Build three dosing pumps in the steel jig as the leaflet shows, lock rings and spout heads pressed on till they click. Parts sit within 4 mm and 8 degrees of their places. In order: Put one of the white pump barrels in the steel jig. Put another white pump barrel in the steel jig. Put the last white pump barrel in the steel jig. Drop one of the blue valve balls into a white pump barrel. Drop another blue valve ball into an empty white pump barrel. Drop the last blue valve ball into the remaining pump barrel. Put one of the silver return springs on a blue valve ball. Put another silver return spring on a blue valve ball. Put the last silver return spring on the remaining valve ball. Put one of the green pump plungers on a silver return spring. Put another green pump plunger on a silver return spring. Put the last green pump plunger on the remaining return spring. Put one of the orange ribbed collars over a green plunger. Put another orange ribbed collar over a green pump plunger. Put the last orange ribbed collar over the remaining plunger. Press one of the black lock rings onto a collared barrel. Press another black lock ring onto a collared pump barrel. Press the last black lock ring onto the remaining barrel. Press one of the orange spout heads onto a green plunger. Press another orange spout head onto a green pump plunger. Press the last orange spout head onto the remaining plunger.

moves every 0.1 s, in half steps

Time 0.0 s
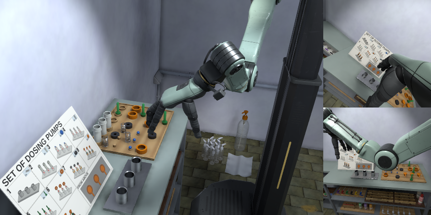C530 R517637457500600500401500517115t519487648i527625649m505626650r484626645e578622525

hold
Rm500498500
Ri497500500m500477498r500488501
Ri495500500m501448482r500451492
Ri493500499m502437455r502430465
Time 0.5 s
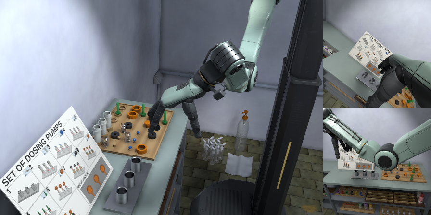C530 R517637457500600500401500517105t519487648i524625649m505597645r484605646e578622525

Rm502455450r503442438
Rm502482466r503474446
hold
Rm500499493
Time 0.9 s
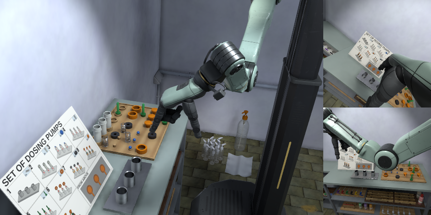C530 R517637457500600500401500517081t520487647i520621650m508553595r486548582e578622525

Ri500501500m500499494r500500498
R494496508500502500500t500503501i500497500
R482488522500506500500t500507501i500493500
R465492542500510500500t500510501i500491500
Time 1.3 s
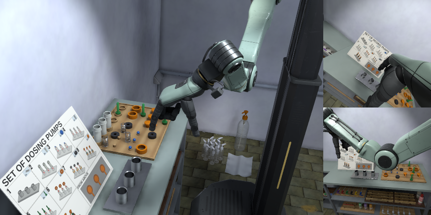C530 R515635459500600500402500519075t520490648i520616650m508552589r486548580e576622525

R449506562500514500500t500511500i500491500
R438520576500516500500t500510500i500490500
R434528578500516500500t500510500i500490500
R435532577500518500500t500510500i500490500
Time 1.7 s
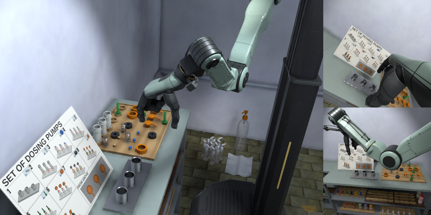C530 R503639474500600500405500530055t520504649i520604650m508552589r486548580e570627533

R437534578500518500500t500511500i500490500
R437536578502518501500t500511500i500495500
R437538575502518501500t500509500i500495500
R437540575500518500500t500503500i500494500r500500499
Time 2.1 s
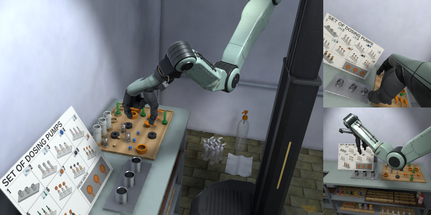C530 R489647491500600500410500543037t520517649i520595650m508552589r486548580e565631541

R438540576500518500500t501513498i502482497m500500497r500501497
R438542576502518501500t500501500i499500500m500501500r500501500
R438544576502518501500t500499500m500500501r500500501
R438542574500518500500m500500502
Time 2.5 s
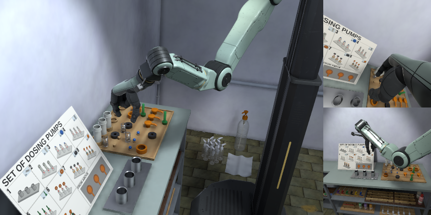C530 R475656508500600500416500555031t520522648i520590650m508553589r486549579e559633550

R441544573500518500500i500502500
R441546573500518503500
R441548573500518503500
R441548573502518501500
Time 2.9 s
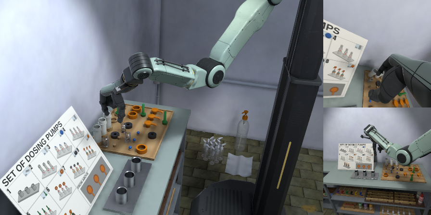C530 R461667524501600500425501566033t520520648i520592650m508552590r486548580e553634557

R441550573502518501500
R441552569499518502500
R442554567499516502500
R450554560500516503500
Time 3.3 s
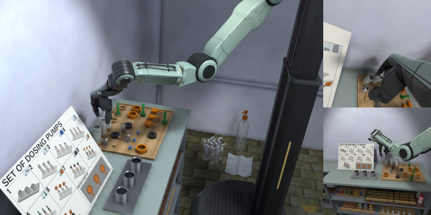C530 R450677538501600500433501574033t520520648i520592650m508552590r486548580e546630562

R461550548500514503500
R474542533500508503500
R486530517
R493518507
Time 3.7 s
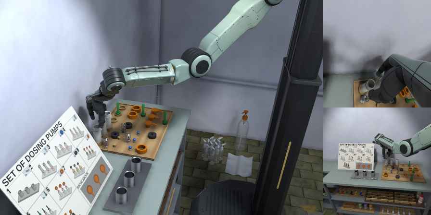C530 R442688548500600500440500580033t520520648i520592650m508552590r486548580e541627565

R497506500
R501500498500502500500
hold
hold
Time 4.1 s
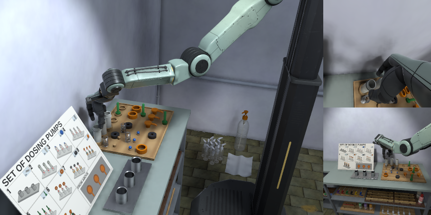C530 R442689548500600500440500580033t520520648i520592650m508552590r486548580e540626565

R500502500t500501500
R501512498t500504500i500496500
R502522497t500505500i500495500
R502524497i500495500
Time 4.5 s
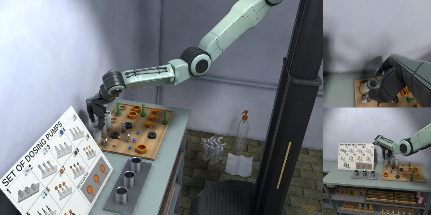C530 R442692548500600500440500580029t520523649i520589650m508552590r486548580e540626564

R501518498t499504500i500495500
R502512501i500495500
R500506500t500503500i500495500
R500504500t500504500i500495500
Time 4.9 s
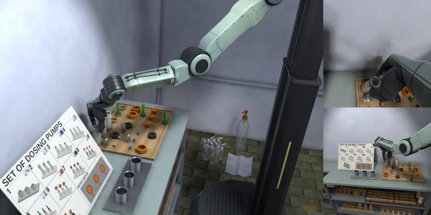C530 R442695548500600500440500580022t519527649i520583650m508552589r486548580e540626564

Rt500504500i500495500
Rt500504500i501495500
Rt500504500i501495500
Rt500501500i500499500
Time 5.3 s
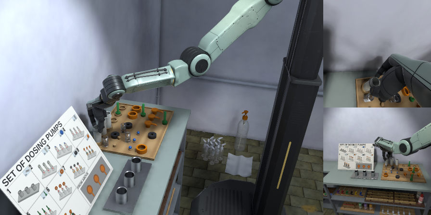C530 R442695548500600500440500580016t519531649i521578650m508552589r486548580e540626564

Rt500505499i500495499m500500499r500500499
Rt501510498i501489497m500500496r500500497
Rt501515496i502484495r500500496
Rm500500496
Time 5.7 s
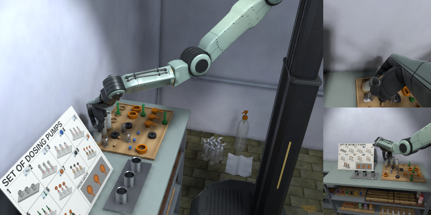C530 R442695548500600500440500580014t519532649i521577650m508552586r486548577e540626564

Rt501516496i502485496m500500496r500500497
R500496500t502516496m500500496r500500497
R500478500m500500496r500501497
R500456500m500500496r500501497
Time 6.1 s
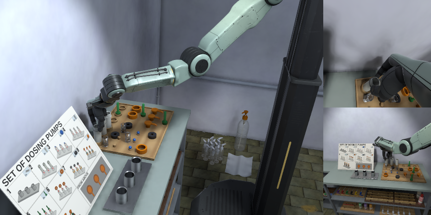C530 R442693548500600500440500580014t519532648i521577650m508553581r486549573e540626564

R502440501
R503432500500498500500m500500497r500501497
R511440488500492500500
R524454470501486498500m500501498r500501497
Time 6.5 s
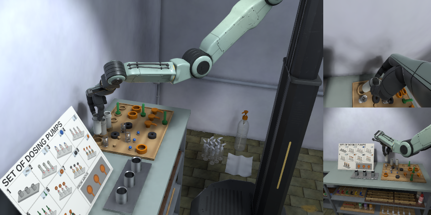C530 R443679547499600500438500579013t519532648i521577650m508553578r486550569e542628565

R542466449501480498500
R553470429500476500500
R558478419500472500500
R557484413501472498500
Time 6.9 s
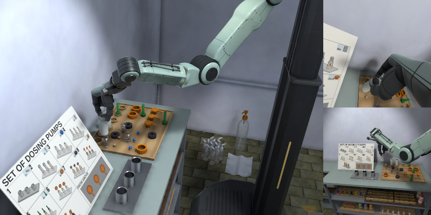C530 R452673535499600500427500568014t519532648i521577650m508554576r486551568e551634561

R553490412501472498500
R548492412498472499500
R543494408498472499500
R540496406500474500500
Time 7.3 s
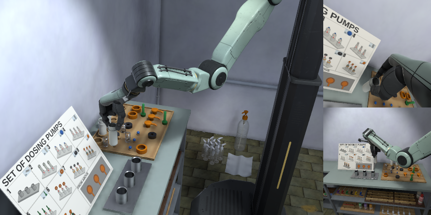C530 R464671512500600500413500549014t519532648i521577650m508554576r486551568e557635555

R537498403500474500500
R532500403498472499500
R528506402498472499500
R525508403498472499500
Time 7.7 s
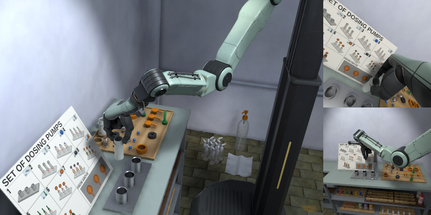C530 R472671491500600501405500530014t519532648i521577650m508554576r486551568e560632547

R521512402498472499500
R517516404497474500500
R511524419497478500500
R506528436497482500500
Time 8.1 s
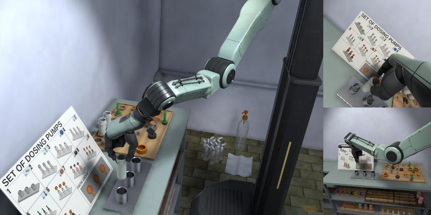C530 R476675470500600501401500511014t519532648i521577650m508554576r486551568e560625538

R503526461497488500500
R501522481
R501514496
hold
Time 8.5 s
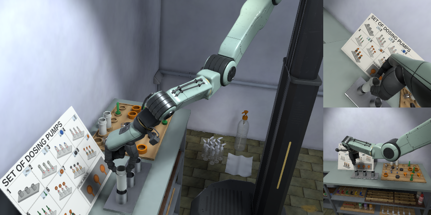C530 R476680464500600500400500505014t519532648i521577650m508554576r486551568e560621535

hold
hold
R499500502
hold
R496500502
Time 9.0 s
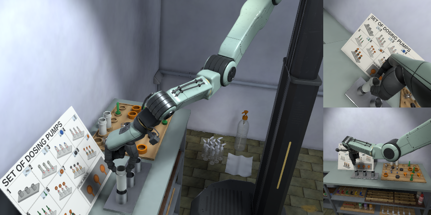C530 R476680464500600500400500505014t519532648i521577650m508554576r486551568e560622535

hold
hold
hold
R504506501
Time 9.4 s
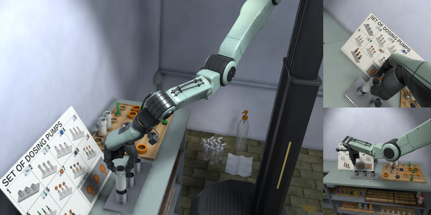C530 R476680465500600500400500505014t519532648i521577650m508554576r486551568e559622535

R506514502
R503522502499500502500
R502528501t503515497m500501499r500501500
R502540501
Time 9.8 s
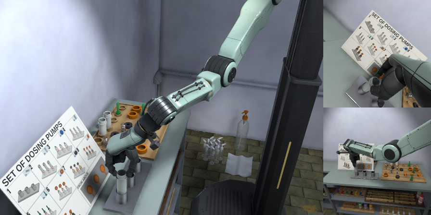C530 R476686465500600499400500505014t520532648i521577650m508554576r486551568e560623536

R500544500
R500538500
R500526500
R500512500500500500500
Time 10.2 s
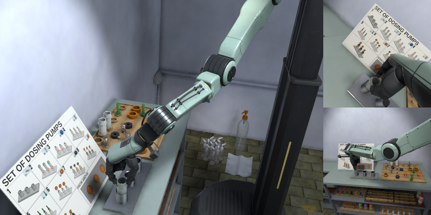C530 R476693465500600500400500505014t520532649i521577650m508555576r486552568e559621535

R500502500
hold
hold
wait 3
R501498498
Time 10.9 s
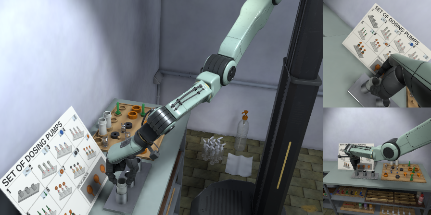C530 R476693465500600500400500505014t520532649i521577650m508555576r486552568e559621535

hold
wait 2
R502500501t501508498i501492498
R502502501t501500500i500499500
Rt500499500i500501500
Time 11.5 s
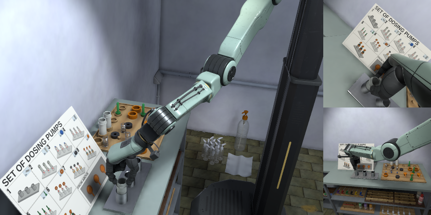C530 R476693465500600499400500505016t520532649i520578650m508555576r486552568e559621535

hold
Rt500499500i500501500
R499496502t500499500
R499478504500504500500t500495500i499505500m500500501r500500501
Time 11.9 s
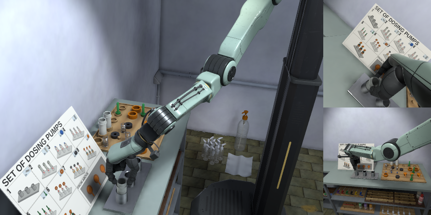C530 R476693465500600500400500506018t520530649i520580651m508555576r486552568e559621535

R497460510500508500500t500493500i499509499m500501504r500498505
R490450532500512500500t499491500i499511499m500499506r500497508
R482450556500518500500t500493500i500508500m500500507r500497508
R475458580501522498500t500496500m500500507r500499506
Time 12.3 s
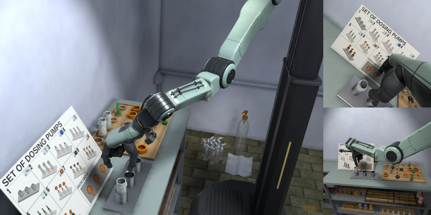C530 R474682473499600499401499517033t520520649i519591650m508554583r486548576e560625539

R469468596501524498500t500499500m500499506r500500504
R466476603501526498500m500498505
R466484606503526500500
R466490606503526500500
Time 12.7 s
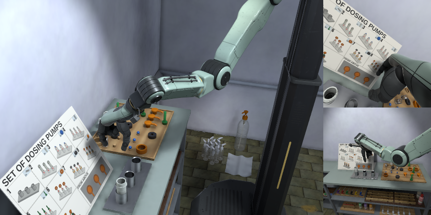C530 R467677493500600499406500533033t520520649i520592650m508552589r486548579e558632548

R465496608503526500500
R465500608503528500500
R465502608501528498500m500500501
R465504605500526500500
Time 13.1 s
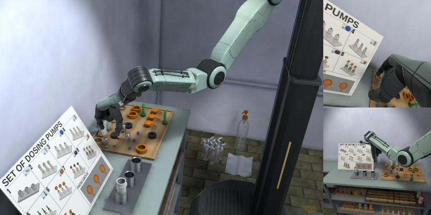C530 R459677520500600499416501554033t520520649i520592650m508552589r486548579e555635557

R466508606502526501500
R467510604503526500500
R467514604501526498500
R466520603500526500500
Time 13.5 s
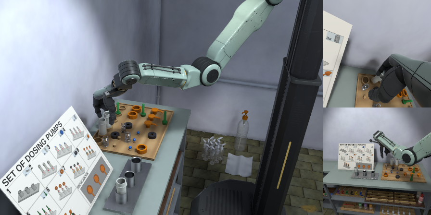C530 R452680543500600499428501569033t520520649i520592650m508552590r486548579e551636565

R468526600502524501500
R473530586503522500500
R478530568502518501500
R487528542502510501500
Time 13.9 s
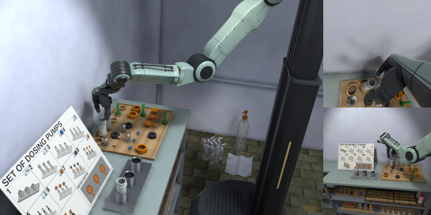C530 R446686560500600500439500579033t520520649i520592650m508552590r486548579e547636572

R494526523
R497514508
hold
hold
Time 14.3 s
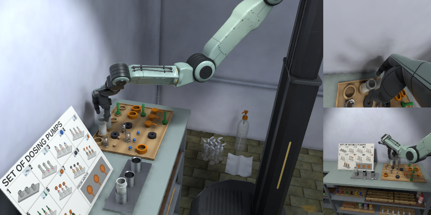C530 R446689562500600500439500580033t520520649i520592650m508552590r486548579e547636573

R501512498500502500500t500502500i500498500
R500526497t500505500i500494500
R498526499t500505500
R500518500t500505500i500494500
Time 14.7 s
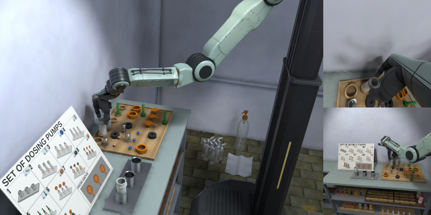C530 R445694562500600500440500580026t520524649i520587650m508552590r486548579e547635573

R500512500t499504500i500494500
R500506500t499504500i500494500
R500502500t500504500i501494500
Rt500505500i501494500
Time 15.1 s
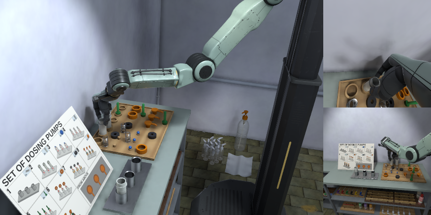C530 R445695562500600500440500580018t519529649i520579650m508552590r486548579e547636573

Rt500505500i501494500
Rt500502500i500498500
Rt501505498i501493498m500500499
Rt501511497i501488496m500500496r500500497
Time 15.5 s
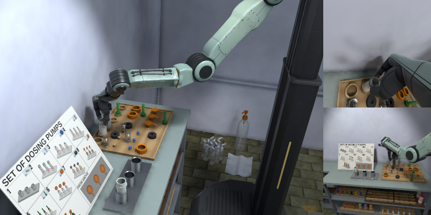C530 R446695562500600500440500580015t519530649i521577650m508552589r486548579e547636573

Rt501516496i502484495
Ri502486496m500500496r500500496
Rt502517496m500500496r500500497
Ri502486496m500500496r500500497
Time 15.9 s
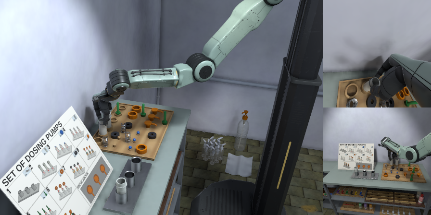C530 R445695562500600500440500580014t519531648i521576650m508553584r486549574e547636573

R500496500t502516496m500500496r500501497
R500478500
R502456497m500500496r500501497
R509442484500498500500
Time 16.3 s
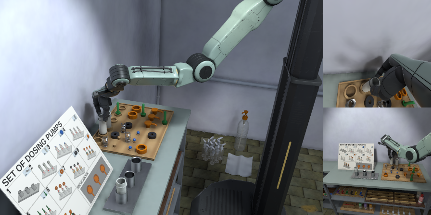C530 R446688561500600500440500580014t519532648i521576650m509553579r486550571e547636573

R516440467500496500500m500500497r500501497
R526446443500494500500m500501498r500501497
R536456422500494500500
R541468411501494498500
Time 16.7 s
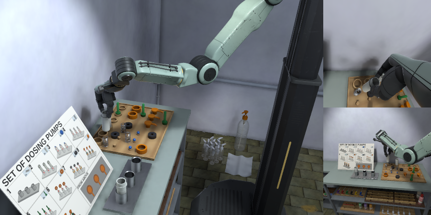C530 R452677547499600500437500577014t519532648i521576650m509554576r486551568e549636568

R543476405501494498500
R544482404500494500500
R544488406498494499500
R546494405498494499500
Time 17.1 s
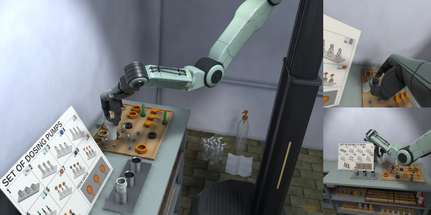C530 R462674526500600500433500574014t519532648i521576650m509554576r486551568e553634558

R544498404500494500500
R544502404501494498500
R544504404498494499500
R544508406498494499500
